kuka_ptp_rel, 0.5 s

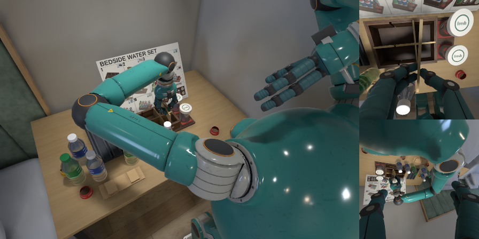R joints 139 27 -28 123 109 -97 21, 107 92 525, 33 54 -78, -59 76 28, 126, tips 0 -75 146, 12 74 147, -12 74 147. L joints 81 62 -64 109 -90 86 -24, 447 175 156, 1 -7 -100, 4 -100 7, 0, tips 0 8 145, 12 -9 146, -12 -9 146. Torso joints 471. Base. Camera -110 411 775, 58 -32 -75, -39 -92 9

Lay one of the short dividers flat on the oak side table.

R: PTP_REL {A1 -0.22, A2 0.02, A3 -0.04, A4 0.11, A5 -0.04, A6 0.08, A7 0.00}
L: PTP_REL {A1 2.67, A2 -13.69, A3 -1.07, A4 -1.44, A5 0.02, A6 -3.45, A7 -1.08}
L: GRIP(0.0)
